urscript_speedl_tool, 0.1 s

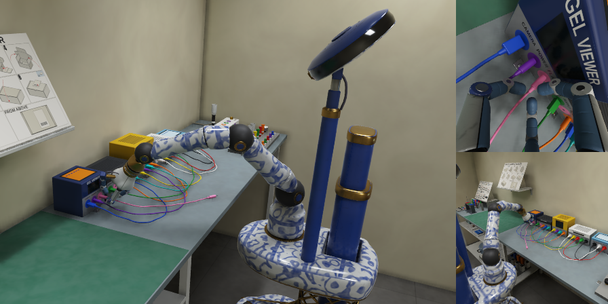R -385 726 1477, -57 80 20, -7 -29 95, 20, tips 0 -19 133, 15 9 133, -15 8 133. Base. Camera 1573, 3 33 94, 100 -8 0

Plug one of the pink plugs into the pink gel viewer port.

speedl(in_tool([-0.028, 0.036, -0.100, 0.03, -0.20, -0.38]), a=5)
rq_move(209)
set_thumb([0.000, 0.000, 0.000])
set_index([0.000, 0.000, 0.000])
set_middle([0.000, 0.000, 0.000])
set_base([0.000, 0.000, 0.00])
